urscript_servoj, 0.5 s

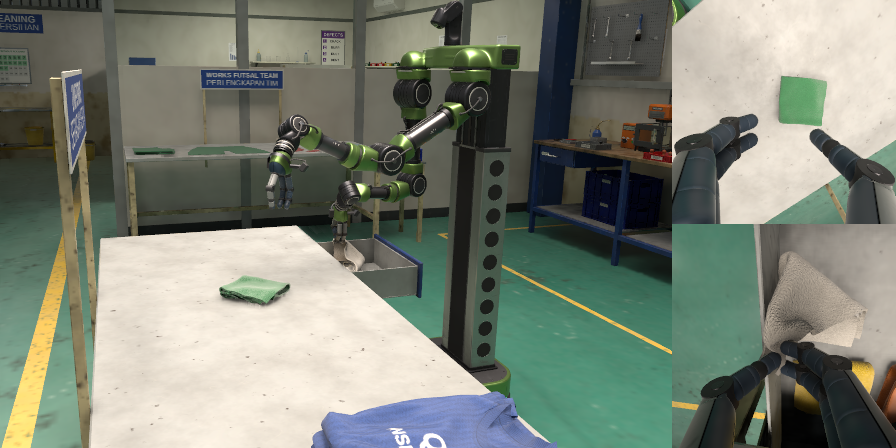R joints -21 -8 104 -47 -105 -84, 401 -201 762, 2 -13 -99, -10 99 -13, 0, tips 0 -11 144, 12 5 147, -12 1 145. L joints 8 53 61 -31 -75 -141, 795 397 1053, 11 12 -99, 64 75 16, 56, tips 0 37 145, 12 -36 147, -12 -36 147. Torso joints 609. Base. Camera 1231 2202 1441, -31 -92 -23, -95 32 1
servoj([-0.3639, -0.1407, 1.8234, -0.8275, -1.8329, -1.4673]) # right
rq_move(255) # right
set_thumb([0.000, -0.011, 0.144]) # right
set_index([0.012, 0.005, 0.147]) # right
set_middle([-0.012, 0.001, 0.145]) # right
servoj([0.1462, 0.9316, 1.0622, -0.5424, -1.3156, -2.4659]) # left
rq_move(141) # left
set_thumb([0.000, 0.037, 0.145]) # left
set_index([0.012, -0.036, 0.147]) # left
set_middle([-0.012, -0.036, 0.147]) # left
set_torso([0.609])
set_base([0.000, 0.000, 0.0000])

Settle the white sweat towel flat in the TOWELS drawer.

servoj([-0.4352, -0.1039, 1.7066, -0.8187, -1.8432, -1.3594]) # right
rq_move(254) # right
set_thumb([0.000, 0.012, 0.131]) # right
set_index([0.012, -0.015, 0.136]) # right
set_middle([-0.012, -0.015, 0.136]) # right
servoj([0.1457, 0.9321, 1.0638, -0.5424, -1.3177, -2.4665]) # left
rq_move(140) # left
set_thumb([0.000, 0.038, 0.145]) # left
